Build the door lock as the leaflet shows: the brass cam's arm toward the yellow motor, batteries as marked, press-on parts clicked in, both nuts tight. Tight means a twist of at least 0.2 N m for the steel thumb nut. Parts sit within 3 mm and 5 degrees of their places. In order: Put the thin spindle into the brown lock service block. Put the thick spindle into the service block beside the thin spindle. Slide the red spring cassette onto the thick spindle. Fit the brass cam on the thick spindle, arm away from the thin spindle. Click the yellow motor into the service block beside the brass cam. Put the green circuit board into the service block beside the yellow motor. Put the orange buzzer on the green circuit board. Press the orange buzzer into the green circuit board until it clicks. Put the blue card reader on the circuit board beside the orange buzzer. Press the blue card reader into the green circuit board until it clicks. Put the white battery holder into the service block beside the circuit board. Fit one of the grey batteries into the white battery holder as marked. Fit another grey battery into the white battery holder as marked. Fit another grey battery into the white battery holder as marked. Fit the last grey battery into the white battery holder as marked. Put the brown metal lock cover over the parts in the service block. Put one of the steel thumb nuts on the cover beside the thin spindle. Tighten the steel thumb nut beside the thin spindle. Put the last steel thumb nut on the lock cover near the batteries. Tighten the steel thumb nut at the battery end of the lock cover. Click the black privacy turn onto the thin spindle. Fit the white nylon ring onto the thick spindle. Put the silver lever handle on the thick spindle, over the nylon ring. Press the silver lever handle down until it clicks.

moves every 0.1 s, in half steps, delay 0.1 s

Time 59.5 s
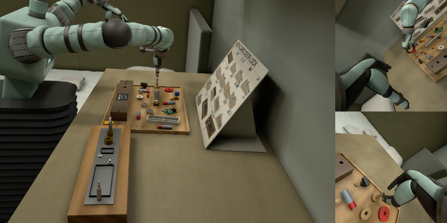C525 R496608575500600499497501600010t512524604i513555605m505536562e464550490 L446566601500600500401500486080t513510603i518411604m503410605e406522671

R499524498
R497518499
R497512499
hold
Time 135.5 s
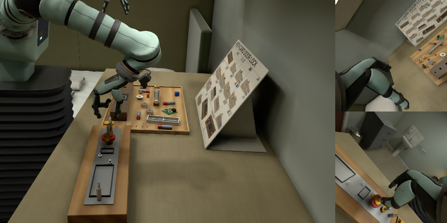C525 R468590433500600500401500490018t513518604i512561605m506536562e423521440 L446548601500600500401500486080t513510603i518411604m503410605e399500669

R497474504e498496501
R498488501
hold
hold
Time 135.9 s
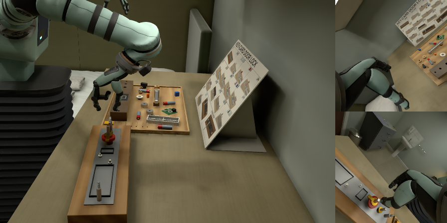C525 R468587433500600500401500490018t513518604i512561605m506536562e423520439 L446548601500600500401500486080t513510603i518411604m503410605e399500669

hold
B497494499
B492480498
B486466497
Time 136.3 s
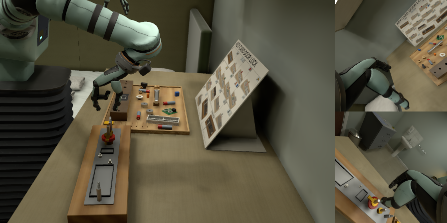C525 R467586431499600499400499490018t513518604i512561605m506536562e421520435 L446548599500600499401500486080t513510603i518411604m503410605e398500665

B482458496
B481457495
B485464495
B490477497
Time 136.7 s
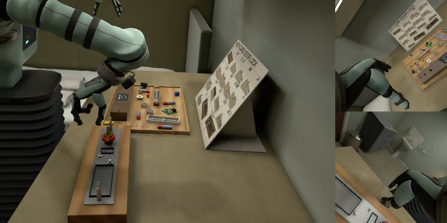C525 R459588406500600501400500492018t513518604i512561605m506536562e414520416 L440547574500600501401501488080t513510603i518411604m503410605e395500646

hold
hold
hold
hold
